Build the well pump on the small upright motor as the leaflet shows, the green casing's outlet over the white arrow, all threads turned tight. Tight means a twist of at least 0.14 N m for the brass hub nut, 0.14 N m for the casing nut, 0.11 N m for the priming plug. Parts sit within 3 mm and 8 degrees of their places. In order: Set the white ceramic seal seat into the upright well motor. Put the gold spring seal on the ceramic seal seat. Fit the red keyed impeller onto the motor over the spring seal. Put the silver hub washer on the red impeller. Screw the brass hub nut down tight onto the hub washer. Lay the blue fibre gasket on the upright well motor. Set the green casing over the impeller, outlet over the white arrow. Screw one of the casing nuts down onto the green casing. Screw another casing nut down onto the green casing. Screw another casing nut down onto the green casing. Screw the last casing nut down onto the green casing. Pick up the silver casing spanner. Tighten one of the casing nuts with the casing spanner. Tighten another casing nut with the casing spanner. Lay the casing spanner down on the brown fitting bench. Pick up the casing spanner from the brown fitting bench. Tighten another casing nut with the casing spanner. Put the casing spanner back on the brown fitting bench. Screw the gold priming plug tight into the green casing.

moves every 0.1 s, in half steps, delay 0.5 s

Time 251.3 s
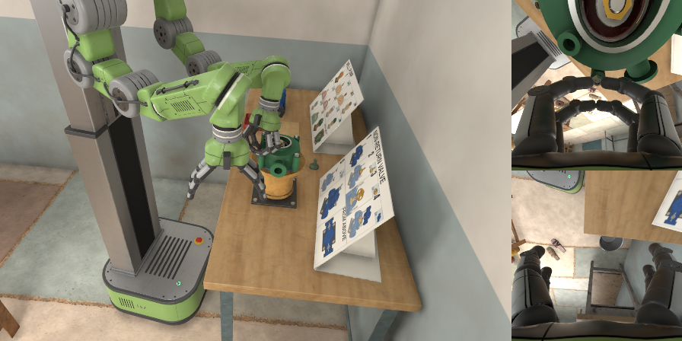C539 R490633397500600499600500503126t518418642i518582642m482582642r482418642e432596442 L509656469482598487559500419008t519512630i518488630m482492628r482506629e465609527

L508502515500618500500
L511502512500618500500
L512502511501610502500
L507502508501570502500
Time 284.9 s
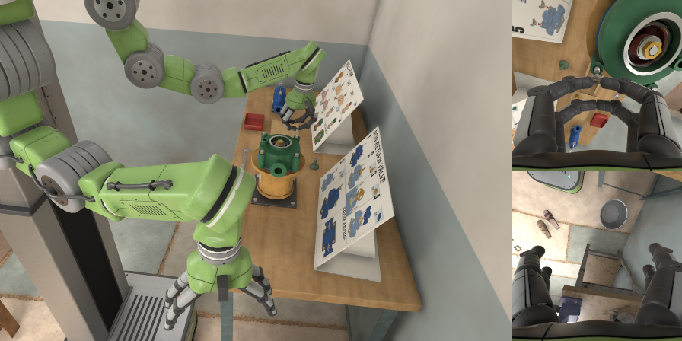C539 R491633326500600499599500515126t518418642i518582642m482582642r482418642e428596363 L542651502497599510403499476007t519511631i518488631m482493630r482506630e469606483

L496518493
L497518497
L497512500
L497508500
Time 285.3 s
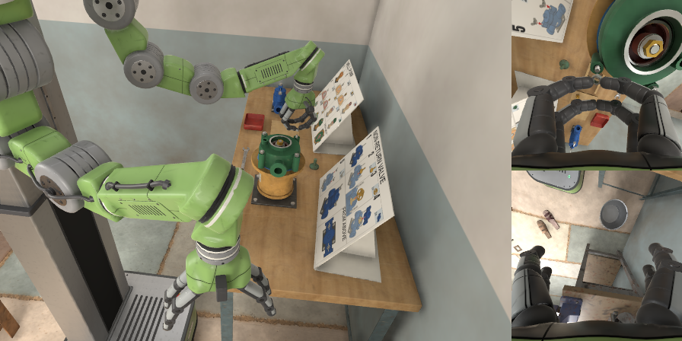C539 R490633326500600499599500515126t518418642i518582642m482582642r482418642e428596363 L542652501497599510403500476007t519511631i518488631m482493630r482506630e469607483

hold
hold
hold
L504502502503546500500
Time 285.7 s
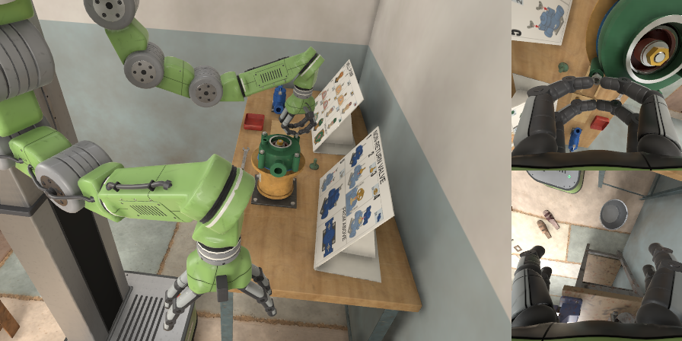C539 R490633326500600499599500515126t518418642i518582642m482582642r482418642e428596363 L542655500498599510403500476007t519511630i518488630m482493630r482506630e468608483

L511500501506592500500
L511500498507608499500
L512500495506612498500
L511500491506612498500
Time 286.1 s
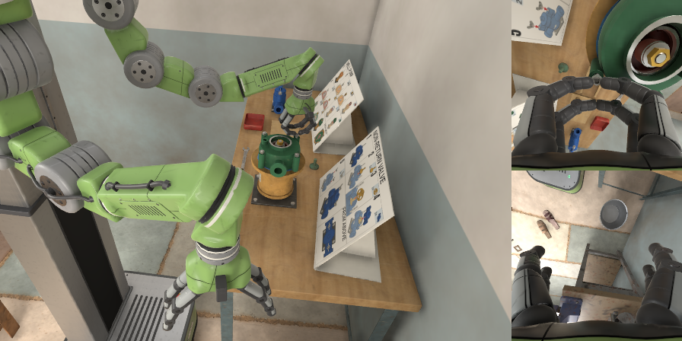C539 R490633326500600499599500515126t518418642i518582642m482582642r482418642e428596363 L542656500498599510403500476007t519511630i518488630m482493630r482506630e468608483

L509500489505610496500
L507502486503610497500
L504502486502612499500
L500502484502612499500
